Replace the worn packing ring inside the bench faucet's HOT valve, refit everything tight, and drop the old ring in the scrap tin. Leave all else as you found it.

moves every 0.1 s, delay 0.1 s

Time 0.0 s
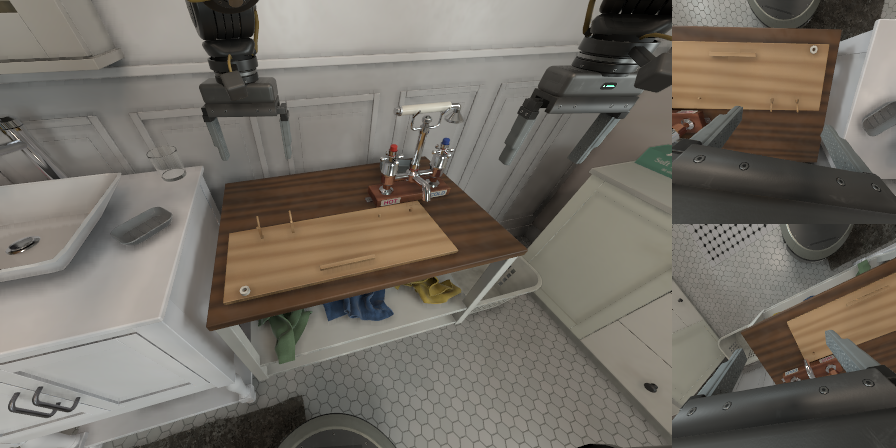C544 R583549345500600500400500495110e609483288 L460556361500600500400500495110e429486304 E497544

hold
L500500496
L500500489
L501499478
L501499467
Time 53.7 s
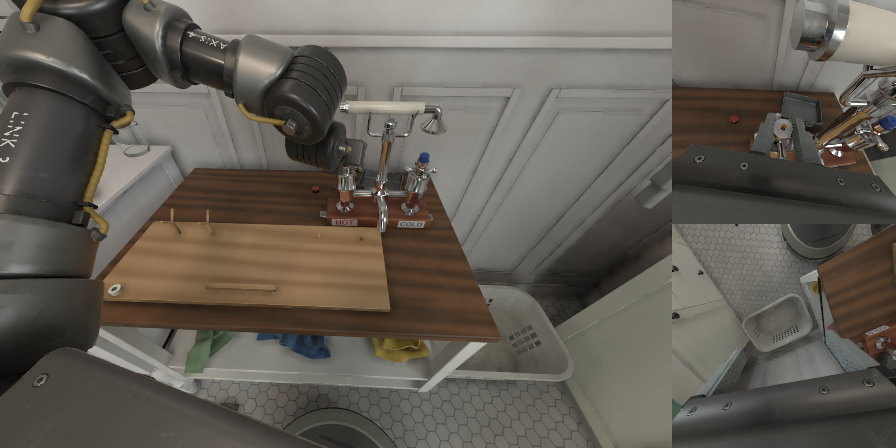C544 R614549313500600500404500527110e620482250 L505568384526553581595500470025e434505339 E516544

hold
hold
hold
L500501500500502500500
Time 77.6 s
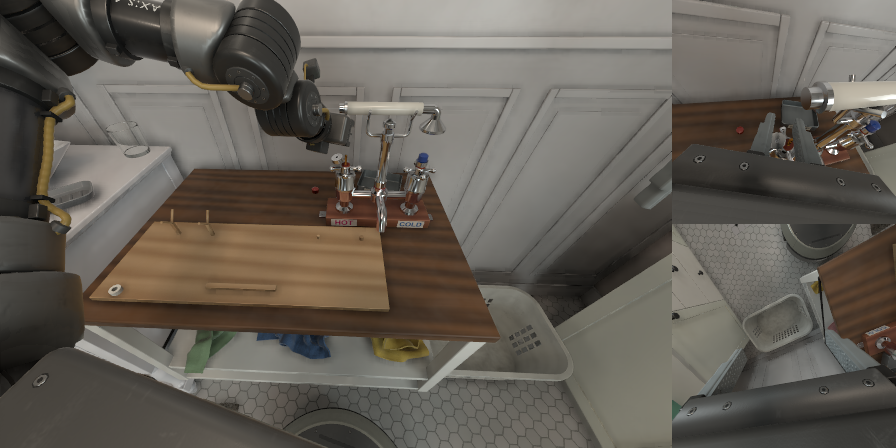C544 R614549313500600500404499527110e620483250 L498558387535553577591500459024e415502335 E516544

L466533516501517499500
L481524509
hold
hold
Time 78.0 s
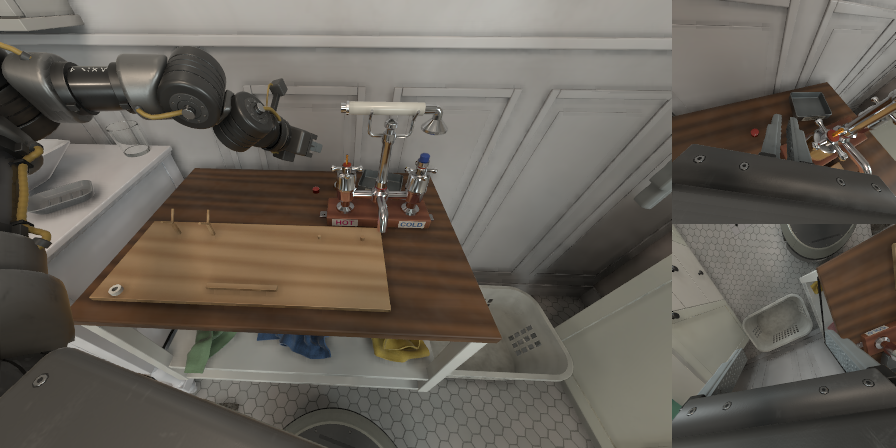C544 R614549313500600500404500527110e620483250 L486568393550553569581499441010e391521333 E516544

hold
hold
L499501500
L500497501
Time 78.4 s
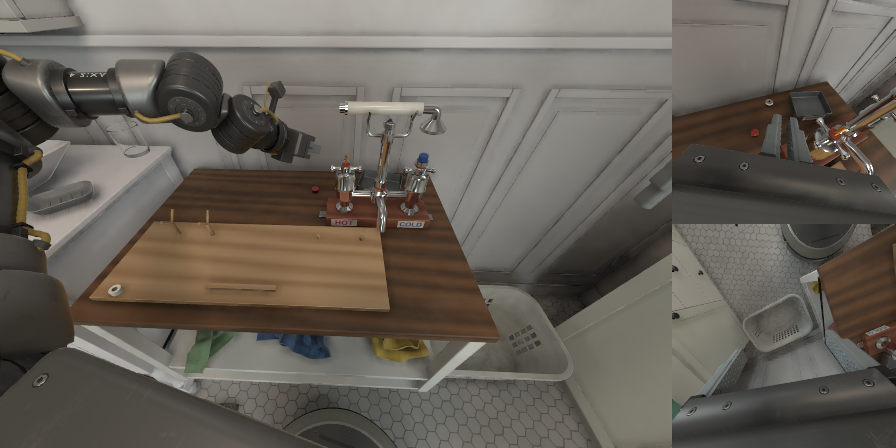C544 R614549313500600500404500527110e620483250 L485568394550553569581500441010e390522334 E516544

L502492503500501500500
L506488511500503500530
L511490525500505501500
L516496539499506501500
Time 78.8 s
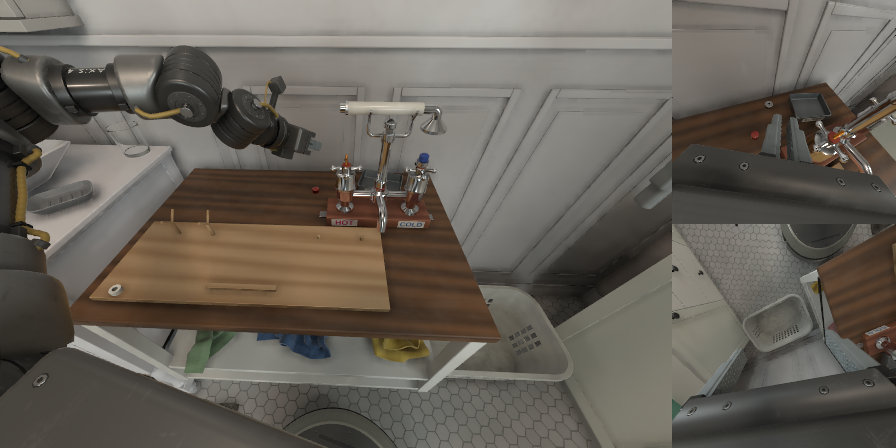C544 R614549313500600500404500527110e620483250 L487565396552553567579500439010e391521335 E516544

L520504549499507501500
L523512552499509501500e530512519
L523521550500509501500e533516520
L520529545500510501500e533520519
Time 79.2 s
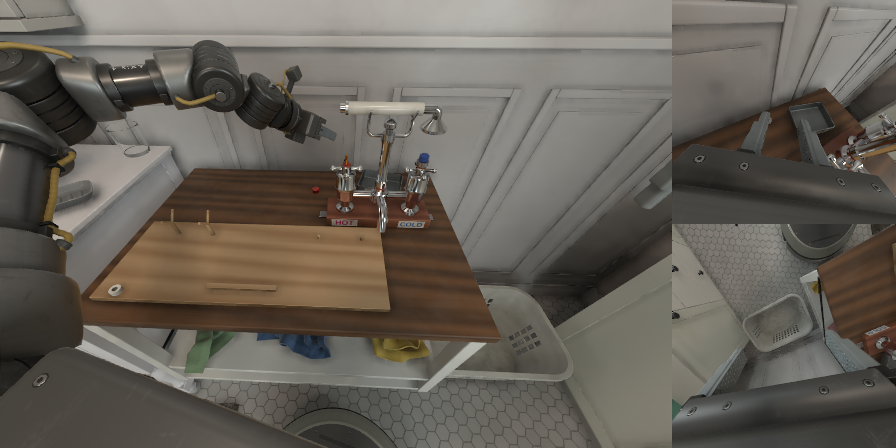C544 R614549313500600500404500527110e620483250 L494567414558555561573500431040e403525341 E516544

L517540539499510501500e532528519
L514547532499510500500e529532517
L511554524500509500500e524535514
L508556517500509501500
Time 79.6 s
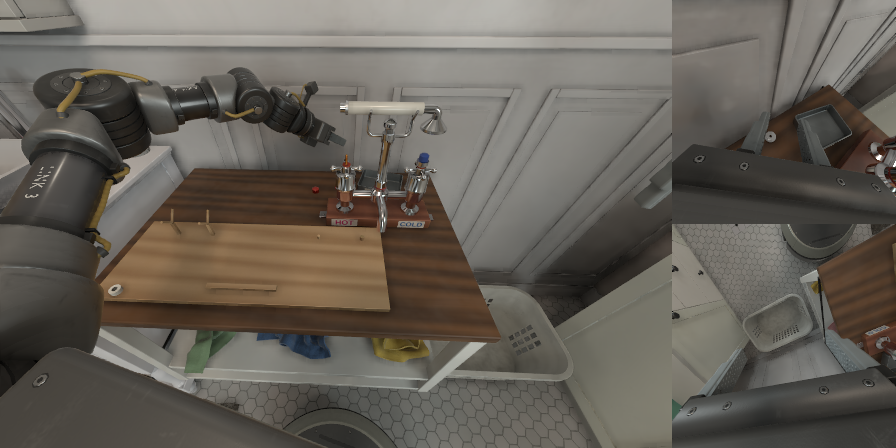C544 R614549313500600500404500527110e620483250 L501582429564556552563499422040e414537348 E516544

L505555509500508501500
L503546504500506501500
L501534501500504500500
L501519500500503500500
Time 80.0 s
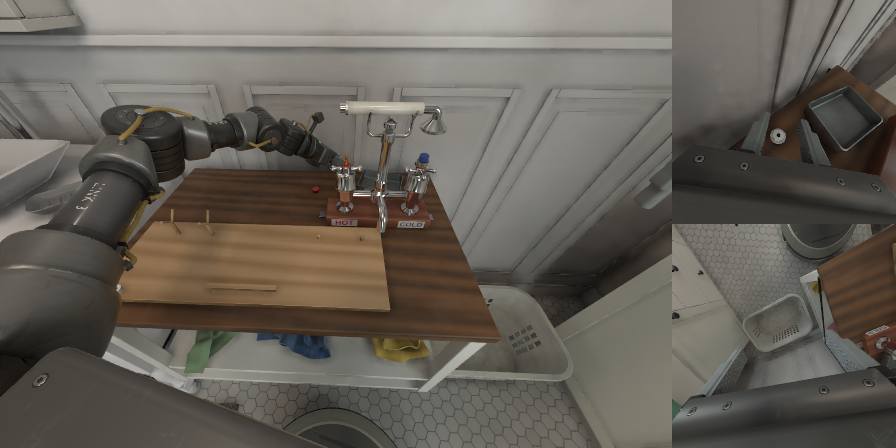C544 R614549313500600500404500527110e620483250 L503600432568557546555500417040e419546350 E516544

hold
hold
hold
L500506500500499500500
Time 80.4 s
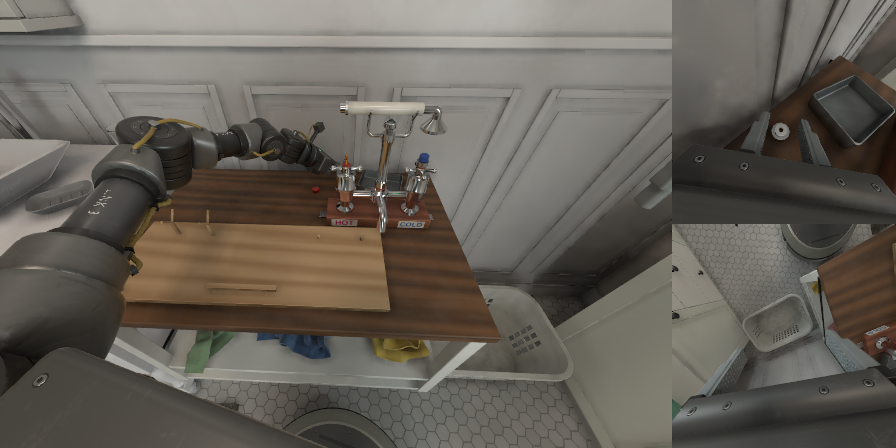C544 R614549313500600500404500527110e620483250 L503605433569557544553500415040e420549351 E516544

L500512500
L500516500
L500514500
L500509500
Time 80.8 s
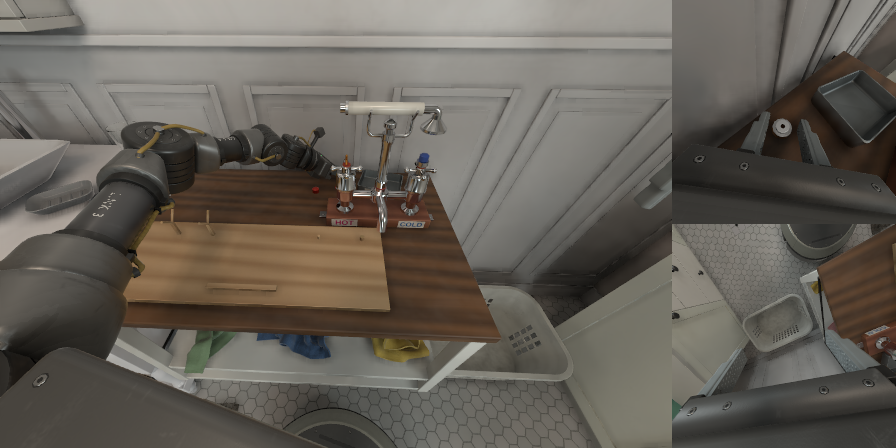C544 R614549313500600500404500527110e620483250 L503610433569557544554500416040e420552351 E516544

hold
hold
L500500500500500500470
hold
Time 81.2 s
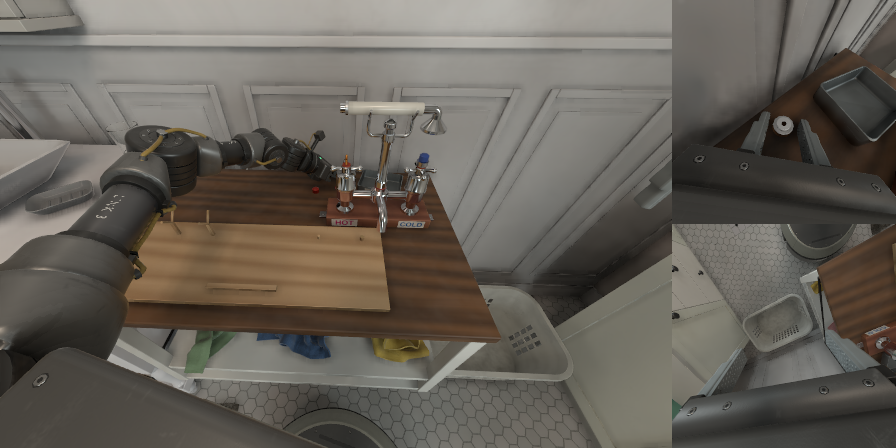C544 R614549313500600500404500527110e620483250 L503611433569557544554500416040e421553351 E516544

hold
hold
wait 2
L500495500500500501500
L498490499499501503500
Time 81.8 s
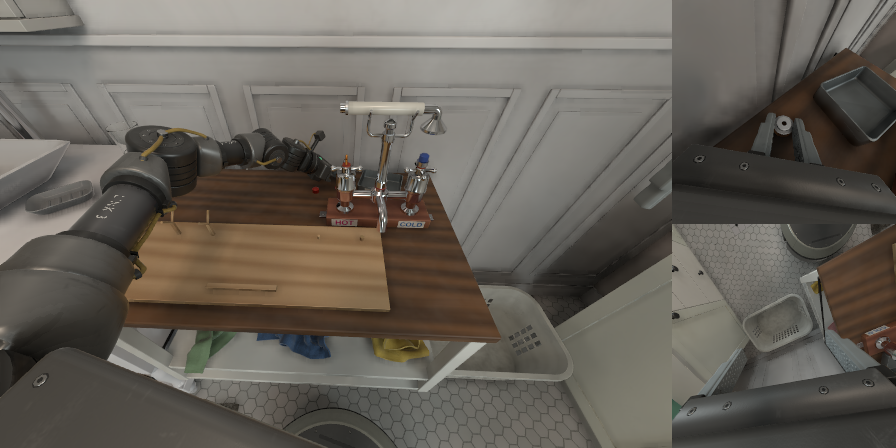C544 R614549313500600500404500527110e620483250 L503611433569557544554500416025e421553351 E516544

L491485496499503507500
L482486493498505512500
L477490492498506515500
L478496492497507517500
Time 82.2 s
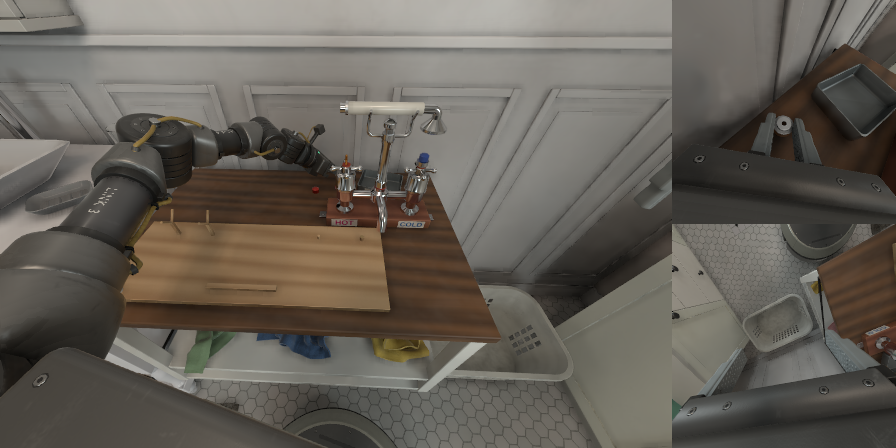C544 R614549313500600500404500527110e620483250 L500607431565563541551503414025e420547351 E516544

L477500492497508518500
L475500492498508519500
L472500490498508519500
L470500489498508519500
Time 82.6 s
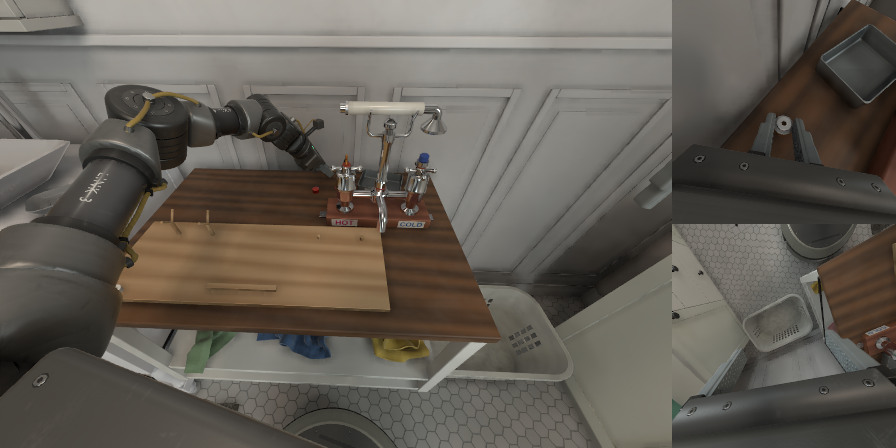C544 R614549313500600500404500527110e620483250 L489606428551580532539512409025e425535350 E516544

L468501488497508519500e510486498
L467502488497508519500e510490499
L469502486497508518500e508491499
L471501484497508518500e509489498
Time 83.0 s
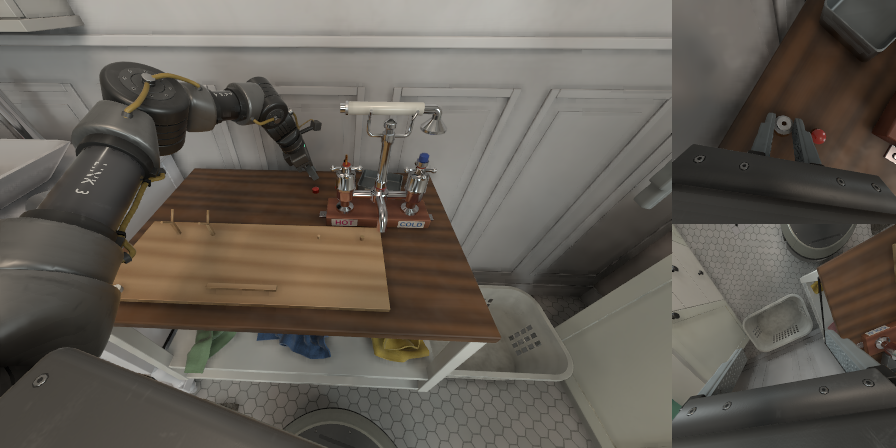C544 R614549313500600500404500527110e620483250 L479607424534590525527517405025e427531349 E516544

L471501482497507519500e507490497
L472501481497507519500
L474500480498508519500
L475500478497508519500
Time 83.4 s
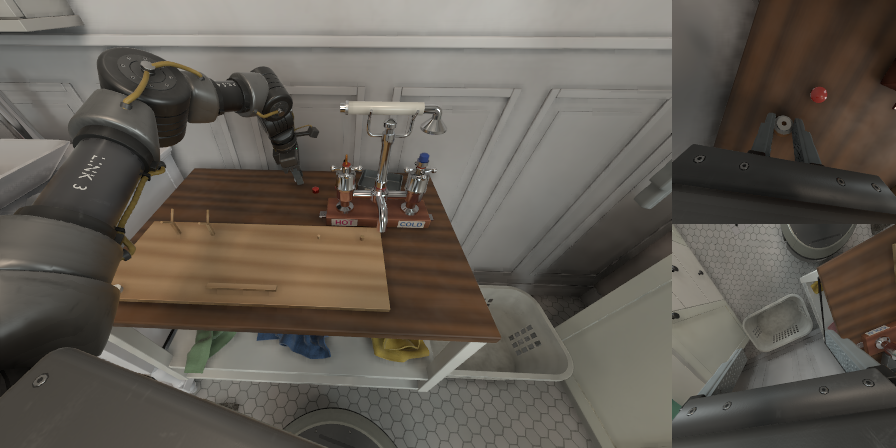C544 R614549313500600500404500527110e620483250 L466607417511597519511518402025e430525348 E516544

L475500477497508519500
L476499476497508519500
L478499475498508518500
L479499474498508519500
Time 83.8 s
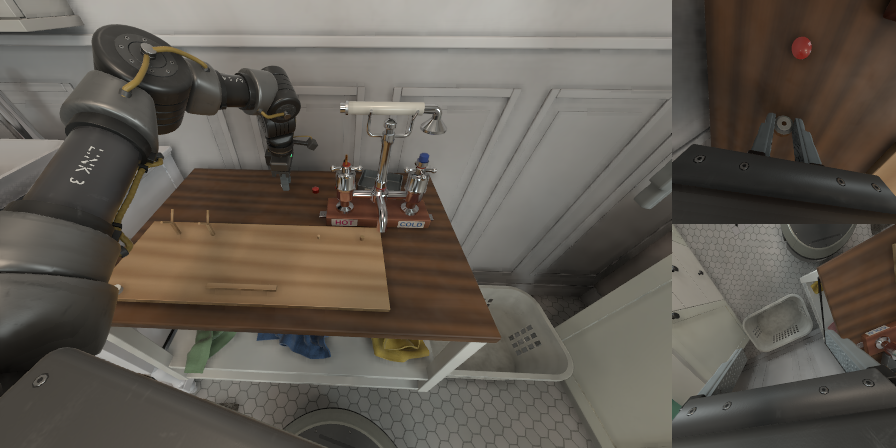C544 R614549313500600500404500527110e620483250 L457607408489598516496515401025e433520346 E516544

L481499474497507519500
L483500476497507519500
L484500479497508518500
L485501481497508518500
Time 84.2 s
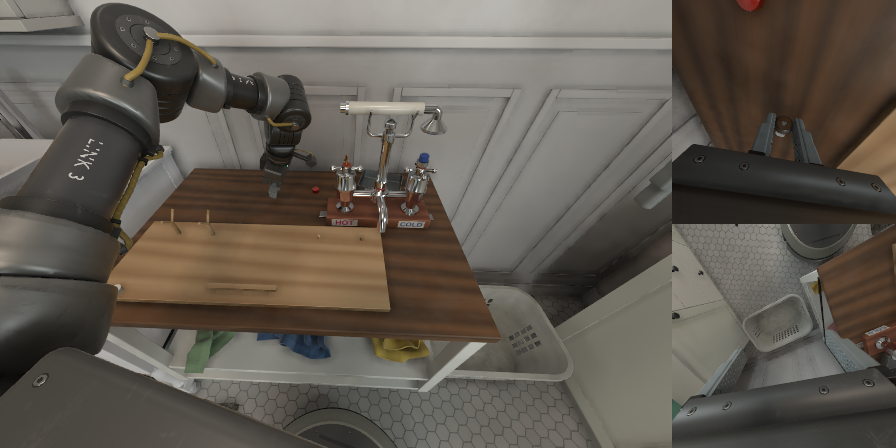C544 R614549313500600500404500527110e620483250 L450607398466593515483510402025e438516345 E516544

L484503481498507517500
L485505480498506515500
L489506485498505511500
L494506492499503507500
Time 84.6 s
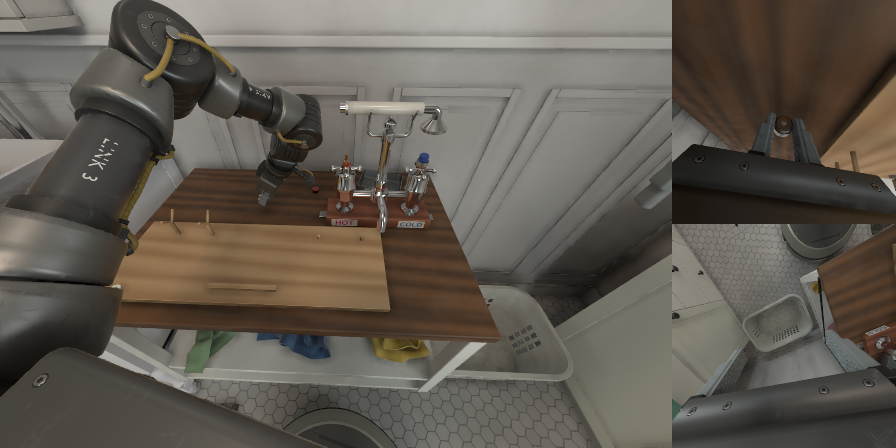C544 R614549313500600500404500527110e620483250 L444608392450585516473503404025e442516345 E516544

L497505497499501504500
hold
hold
hold
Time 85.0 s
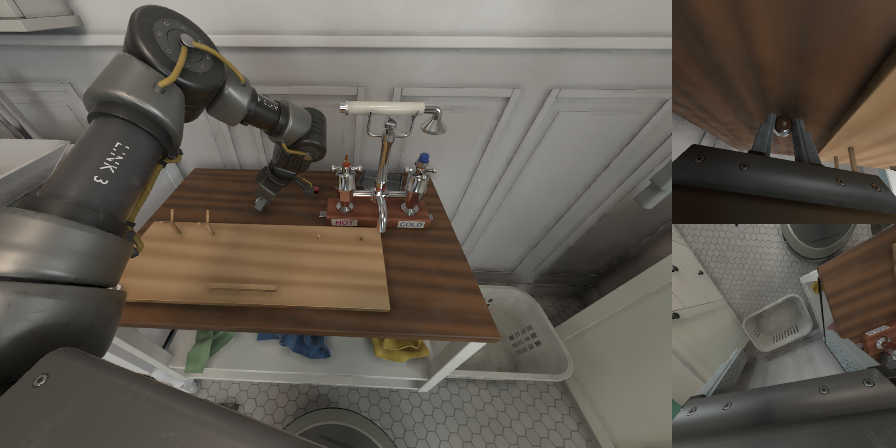C544 R614549313500600500404500527110e620483250 L443610389445582516470499404025e445517345 E516544

hold
L501501500
L500504500
L500505500
L500505500
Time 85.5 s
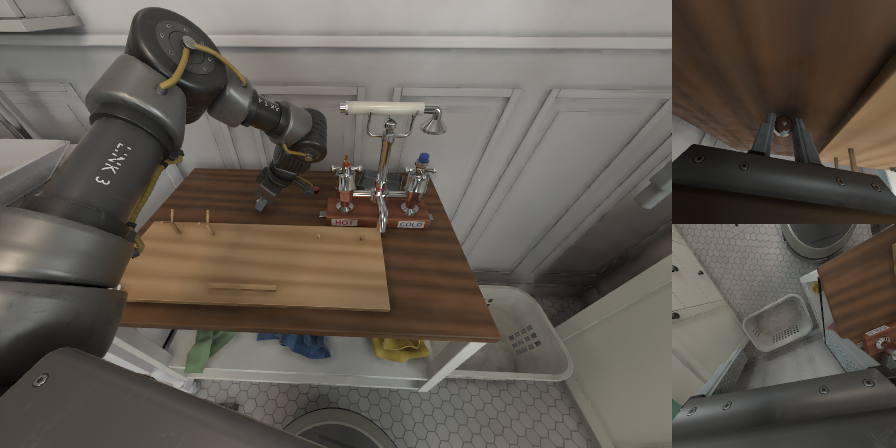C544 R614549313500600500404500527110e620483250 L443611390445582516470499404025e445518345 E516544

hold
hold
L500501499500500500511
hold
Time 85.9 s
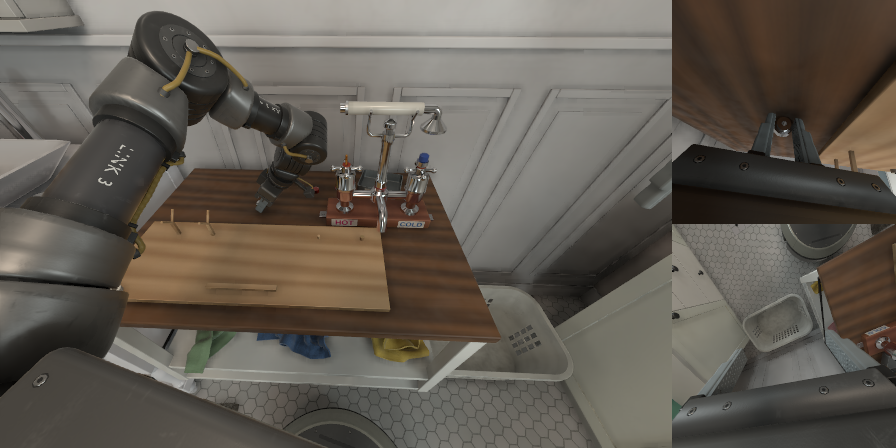C544 R614549313500600500404500527110e620483250 L443612390445582517470500404025e445519346 E516544

hold
hold
hold
L500499500500500497500
L500499501499500494500
